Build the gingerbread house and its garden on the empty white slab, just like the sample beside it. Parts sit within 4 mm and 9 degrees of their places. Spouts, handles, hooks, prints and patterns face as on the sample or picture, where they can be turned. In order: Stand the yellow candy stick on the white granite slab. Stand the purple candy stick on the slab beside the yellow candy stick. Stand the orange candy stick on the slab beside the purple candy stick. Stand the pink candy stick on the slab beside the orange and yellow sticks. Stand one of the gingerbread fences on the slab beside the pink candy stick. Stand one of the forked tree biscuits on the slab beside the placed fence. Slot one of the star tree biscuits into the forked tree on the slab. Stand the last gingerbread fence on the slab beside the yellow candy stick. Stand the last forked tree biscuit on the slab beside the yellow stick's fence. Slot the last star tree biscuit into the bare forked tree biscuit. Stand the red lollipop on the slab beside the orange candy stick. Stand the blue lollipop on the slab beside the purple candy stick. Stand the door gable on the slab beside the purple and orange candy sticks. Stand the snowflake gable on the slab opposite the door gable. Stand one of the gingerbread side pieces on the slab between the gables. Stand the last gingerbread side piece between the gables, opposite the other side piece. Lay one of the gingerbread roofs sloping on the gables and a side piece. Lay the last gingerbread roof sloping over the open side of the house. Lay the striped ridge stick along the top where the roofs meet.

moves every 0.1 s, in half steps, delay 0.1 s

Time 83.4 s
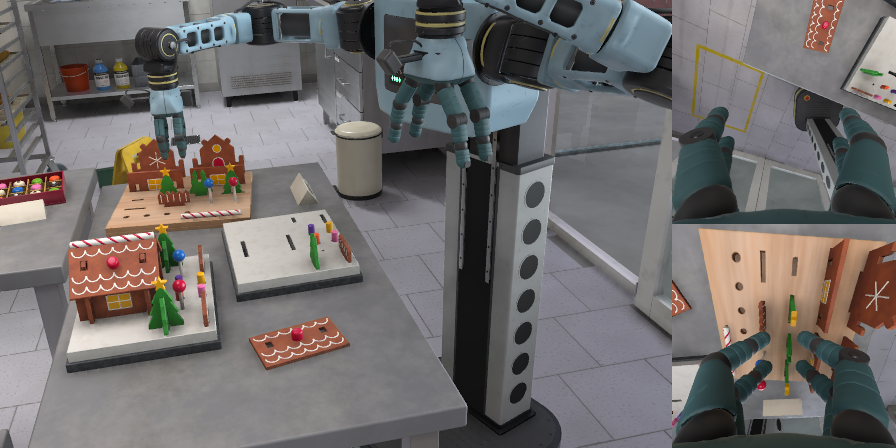C524 R408608594501600500486500599027t518478631i519522631m481521631r481478631e457552653 L530566455500600500445500583112t519566631i519434631m481434631r481566631e599543449

R498520504e500498500
hold
hold
hold
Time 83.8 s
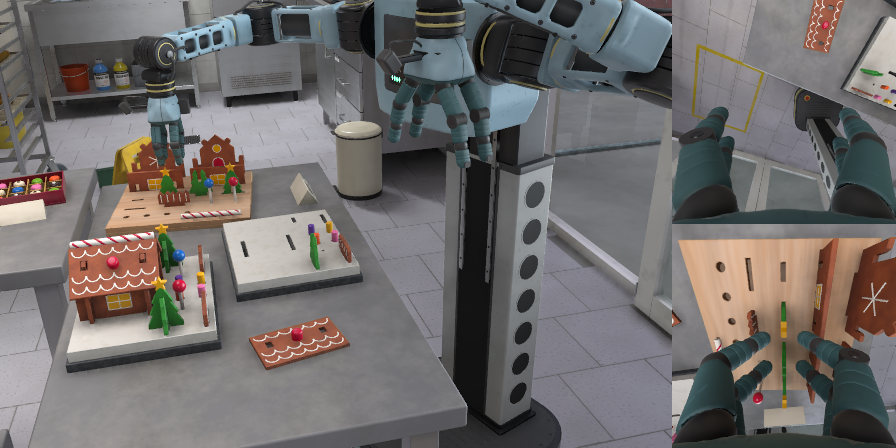C524 R407612595500600500490500600027t518478631i519522631m481521631r481478631e457552653 L530566455500600500445500583112t519566631i519434631m481434631r481566631e599543449

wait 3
R504500498
hold
hold
R502498500
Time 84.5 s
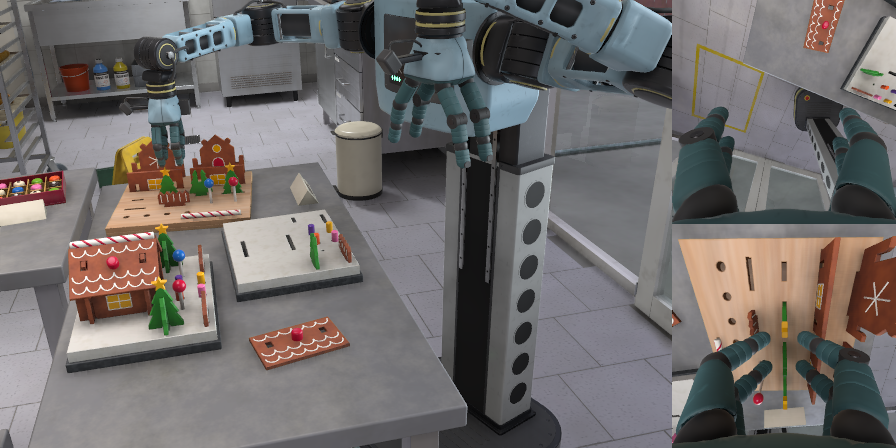C524 R407612595500600500490500600027t518478631i519522631m481521631r481478631e457552653 L530566455500600500445500583112t519566631i519434631m481434631r481566631e599543449

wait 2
R500508502t500504500i500495500m500494500r500505500
R500518502
R500532502t500504500i500495500m500494500r500505500
R500538502t500504500i500495500m500494500r500505500
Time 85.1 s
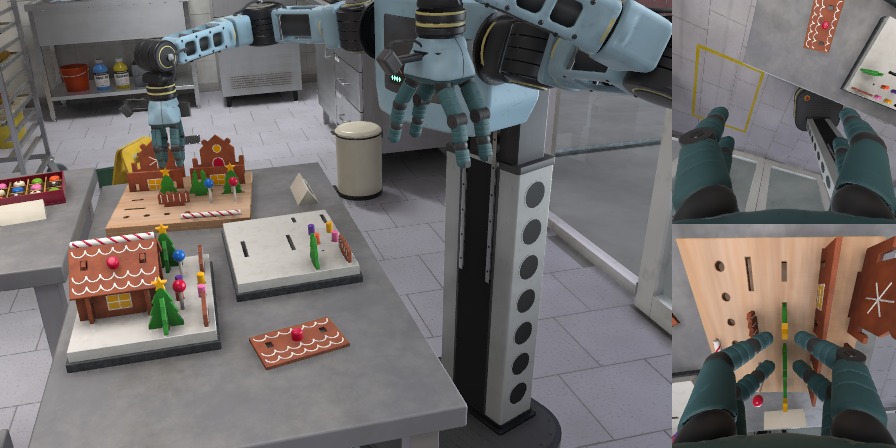C524 R407614595500600500490500600020t518482631i519518631m481517631r481482631e457553653 L530566455500600500445500583112t519566631i519434631m481434631r481566631e599543449

R500532500t500504500i500495500m500494500r500505500
R502522500t500504500i500495500m500494500r500505500
R502510500t500504500i500495500m500494500r500505500
Rt500504500i500495500m500494500r500505500
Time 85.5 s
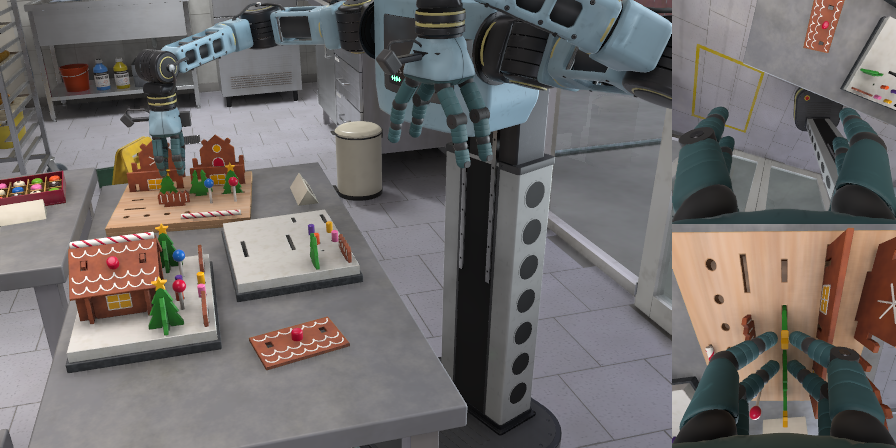C524 R406619595500600500490500600010t518486631i519513631m481510632r481488631e457554652 L530566455500600500445500583112t519566631i519434631m481434631r481566631e599543449

Rt500504500i500495500m500495500r500505500
Ri500498500r500505500
Rt500502499i500496498m500496498r500504498
Rt500506497i500489495m500489494r500510495
Rt500511495i500482491m500482490r500516491
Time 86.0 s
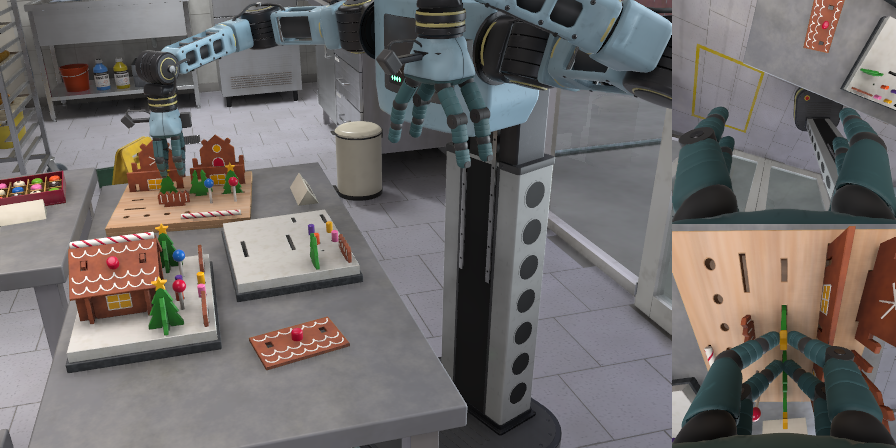C524 R406619595500600500490500600004t518489631i519510631m481505631r481492631e457554652 L530566455500600500445500583112t519566631i519434631m481434631r481566631e599543449

Rt500512494i500481490m500481489r500518490
R502494500
R502486500
R502474500
R504464500
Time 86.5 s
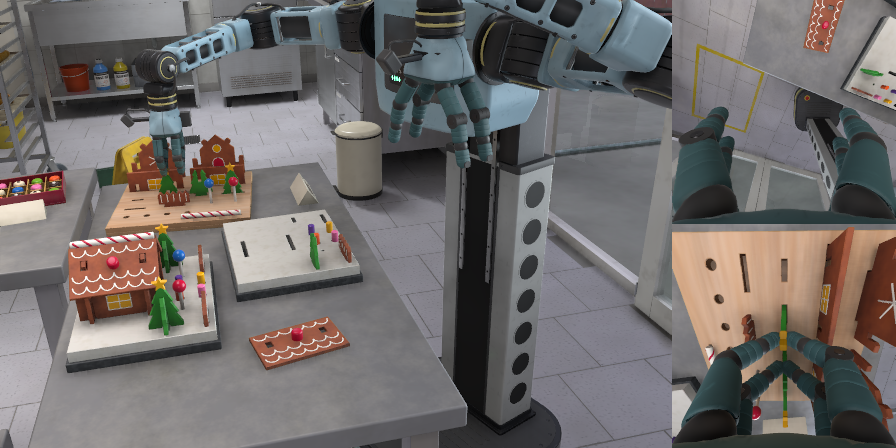C524 R406618595500600500490500600002t518490630i519509631m481504631r481493630e457554652 L530566455500600500445500583112t519566631i519434631m481434631r481566631e599543449

R510450492
R520438480
R542430458500498500500
R563430435500496500500
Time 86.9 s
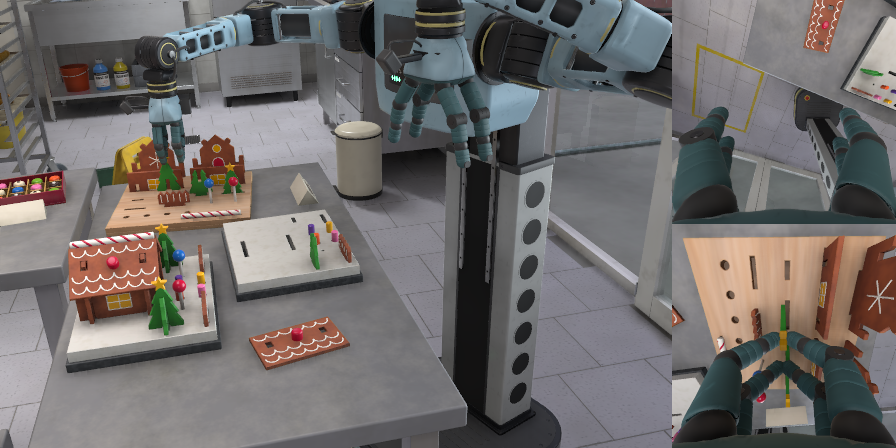C524 R408610593500600500490500600002t518490630i519509631m481504631r481493630e457552653 L530566455500600500445500583112t519566631i519434631m481434631r481566631e599543449

R579436415
R589446405500494498500
R593454401e470486452 Le498500500
R597462401500494498500
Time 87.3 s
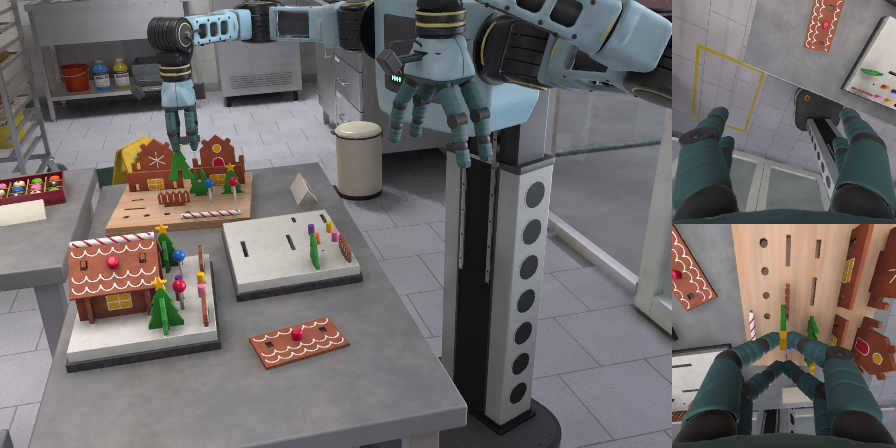C524 R420600580499600500488500599002t518490630i519509631m481504631r481493630e455551650 L530566455500600500445500583112t519566631i519434631m481434631r481566631e599543449

R597468399
R599472399500496500500
R599476397500496498500
R599478397500496498500
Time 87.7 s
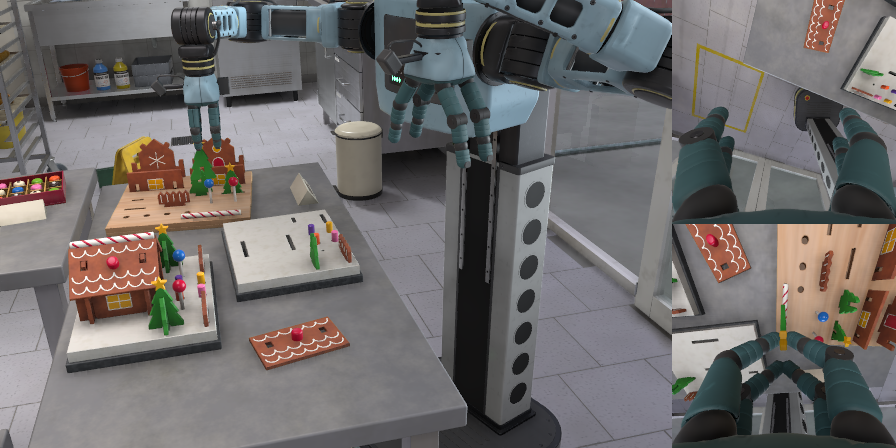C524 R435595564499600500485499599002t518490630i519509631m481504631r481493630e449549640 L530566455500600500445500583112t519566631i519434631m481434631r481566631e599543449

R599482397500494498500
R599484397e479482390
R599486397498494500500e485484388
R599488397e493484382
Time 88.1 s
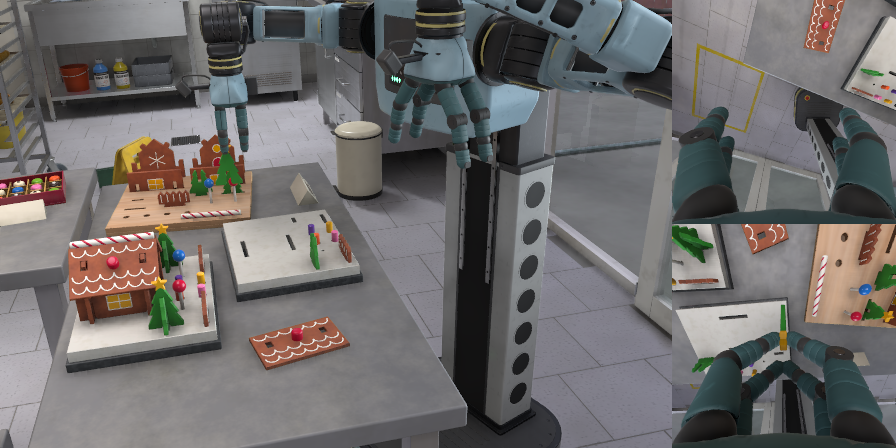C524 R451592547500600501482499598002t518490630i519509631m481504631r481493630e445548624 L530566455500600500445500583112t519566631i519434631m481434631r481566631e599543449

R599490397498496498500
R599494397498496498500
R597498397498496498500
R597500397498496500500
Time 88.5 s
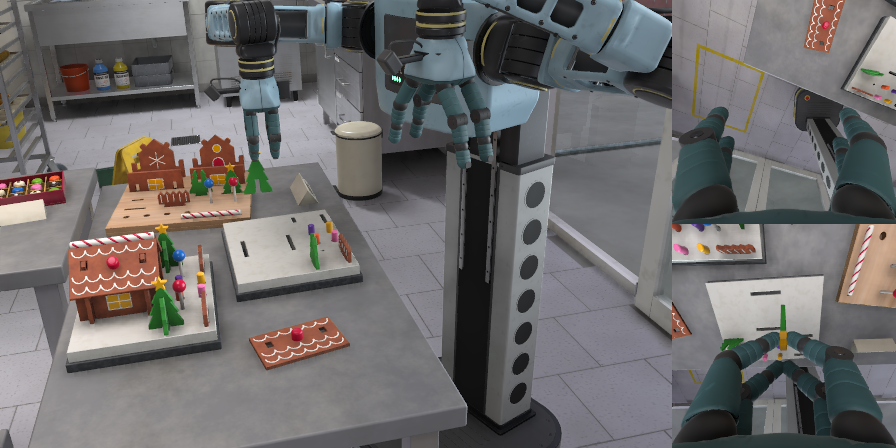C524 R467591530500600501480499598002t518490630i519509631m481504631r481493630e444545604 L530566455500600500445500583112t519566631i519434631m481434631r481566631e599543449

R597504397498496500500
R597510399498494500500
R587518409
R575526423
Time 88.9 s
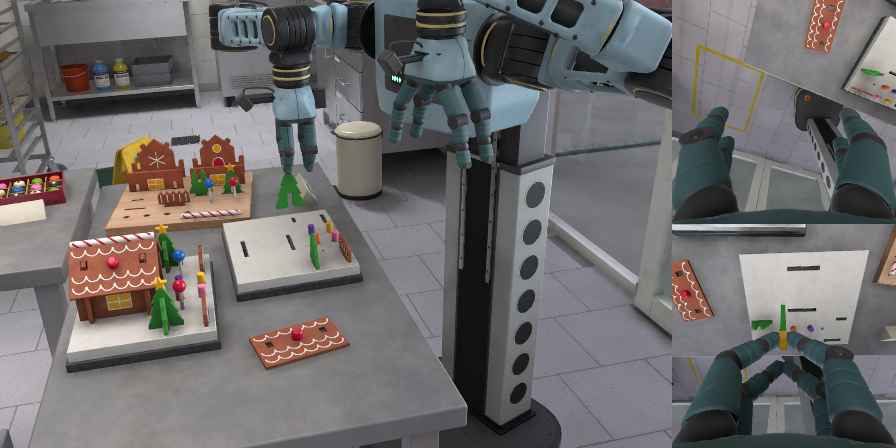C524 R482592513500600501477499597002t518490630i519509631m481504631r481493630e450544584 L530566455500600500445500583112t519566631i519434631m481434631r481566631e599543449

R550532450498498500500
R528534472
R510528490
R502518498
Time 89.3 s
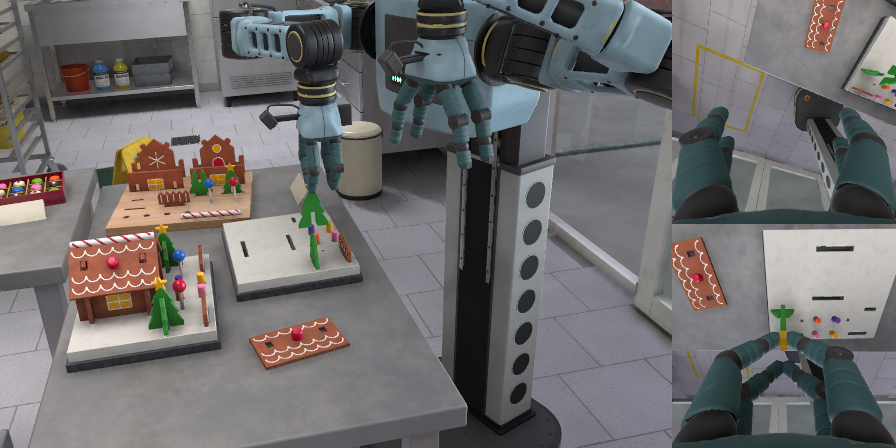C524 R491597504500600501476499597002t518490630i519509631m481504631r481493630e456546572 L530566455500600500445500583112t519566631i519434631m481434631r481566631e599543449

R500508502
R500502502498500500500
hold
hold
R500500504
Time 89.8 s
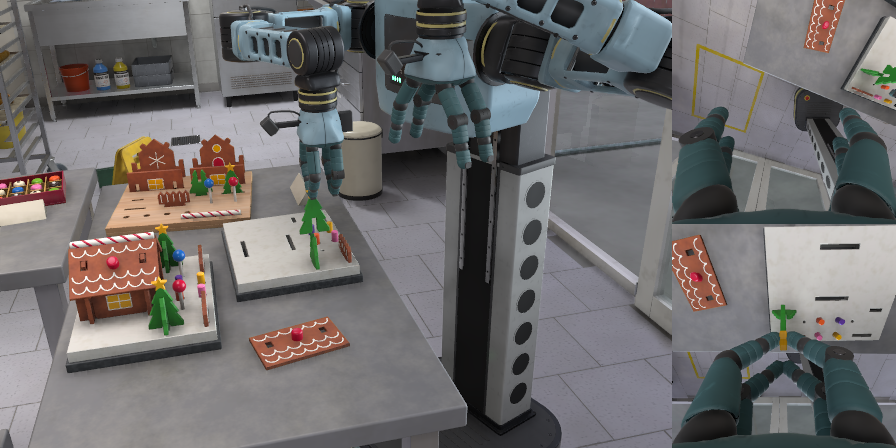C524 R491599504500600500476499597002t518490630i519509631m481504631r481493630e457547572 L530566455500600500445500583112t519566631i519434631m481434631r481566631e599543449

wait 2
R500502504500500502500
R498506504
R498510504
R500512502
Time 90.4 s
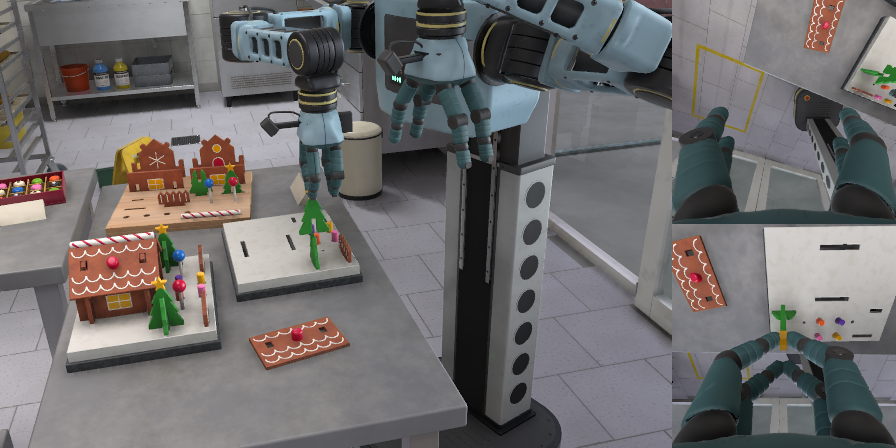C524 R491599504499600500476499597002t518490630i519509631m481504631r481493630e456547572 L530566455500600500445500583112t519566631i519434631m481434631r481566631e599543449

R500514502
R502514502
R500514504
R500514504
